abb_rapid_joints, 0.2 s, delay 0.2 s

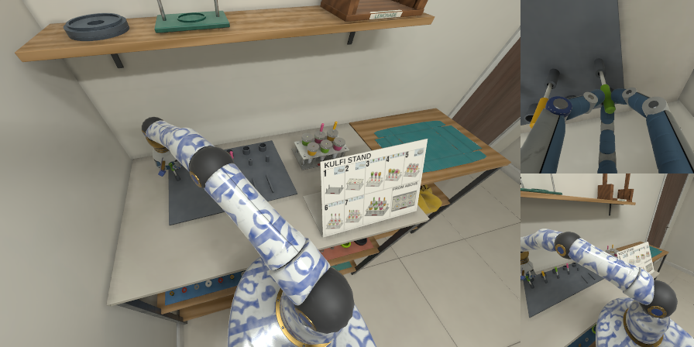R joints -31 65 1 44 -5 54 -18, 676 359 107, 28 11 -95, 58 77 26, 11, tips 0 -12 147, 12 7 147, -12 7 147. Torso joints 594. Base. Head -14 50. Camera 15 133 763, 62 -15 -77, -23 -97 0
MoveAbsJ [-30.7,64.6,1.4,44.0,-4.9,54.1,-18.5], vmax, fine, tool0;
g_MoveTo 10.7;
Set_thumb [0.0,-12.3,146.9];
Set_index [12.0,7.3,147.3];
Set_middle [-11.7,7.1,147.5];
Set_torso [593.7];
Set_base [0.0,0.0,0.0];
Set_head [-13.6,50.3];

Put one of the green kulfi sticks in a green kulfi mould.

MoveAbsJ [-30.6,63.1,1.5,43.3,-4.9,56.3,-18.7], vmax, fine, tool0;
g_MoveTo 0.0;
Set_thumb [0.0,-4.1,142.3];
Set_index [0.8,1.0,140.7];
Set_middle [-0.4,-0.1,140.9];
